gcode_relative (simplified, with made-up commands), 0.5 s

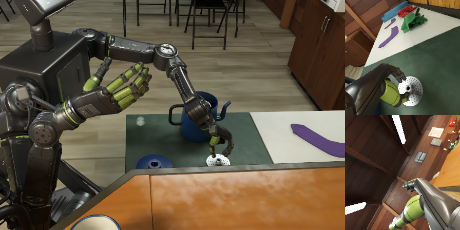R 396 -251 561, 32 82 47, 84 -47 27, 96, tips 15 -12 123, 21 106 124, 4 106 125, -13 107 122, -28 104 102. L 634 88 48, 6 -15 -99, -83 -55 3, 32, tips 15 -24 124, 24 -70 125, 7 -71 125, -10 -40 66, -21 -39 60. Base. Camera 638 -825 909, -17 77 -61, 97 25 6

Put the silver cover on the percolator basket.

T1 G91 G1 X0.4 Y-0.8 Z-0.2
T2 G91 G1 X0.8 Y-4.0 Z-24.5 A7.2 B3.4 C-0.2 S23.5
T2 M100 (thumb) 0.0 -5.5 0.0
T2 M100 (index) -0.5 3.9 0.0
T2 M100 (middle) -0.5 5.6 0.0
T2 M100 (ring) 0.1 0.2 1.4
T2 M100 (little) -0.9 -0.2 0.5
